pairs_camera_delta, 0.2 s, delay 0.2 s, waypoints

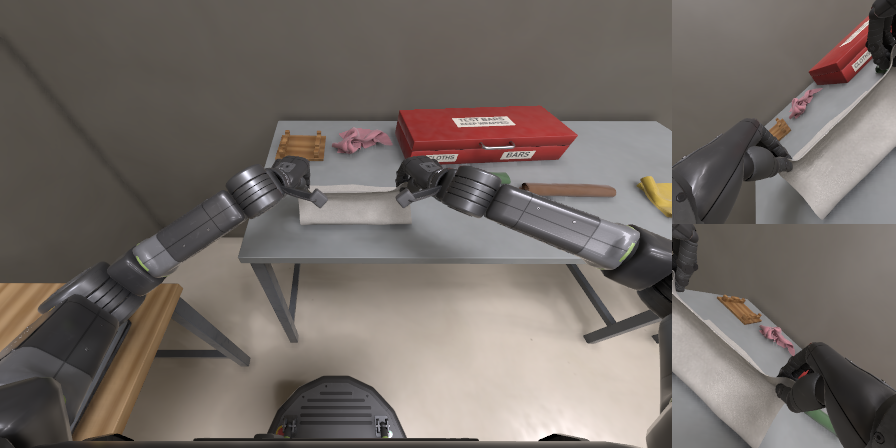R 167 -89 627, -9 30 95, -22 -93 28, 0, tips 15 44 122, 21 57 125, 4 54 125, -12 51 121, -28 53 109. L -77 -89 627, 9 30 95, -23 93 -28, 0, tips 13 -43 125, 17 -53 126, 3 -51 127, -12 -47 122, -28 -49 109. Base. Head 0 49. Camera 1397, 0 -64 -77

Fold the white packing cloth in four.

R: position x=+0 y=-17 z=+30 rotation rx=-8.1 ry=+1.2 rz=-1.6 thumb thumb_x=+2 thumb_y=+14 thumb_z=-7 index index_x=+0 index_y=-11 index_z=-4 middle middle_x=+0 middle_y=-3 middle_z=-2 little little_x=+0 little_y=+0 little_z=+0 | L: position x=+0 y=-17 z=+30 rotation rx=-8.1 ry=-1.2 rz=+1.7 thumb thumb_x=+4 thumb_y=-27 thumb_z=-11 index index_x=+3 index_y=+17 index_z=-7 middle middle_x=+2 middle_y=+9 middle_z=-5 little little_x=+0 little_y=+0 little_z=+0 | base forward=+0 left=+1 turn_left=+0.0
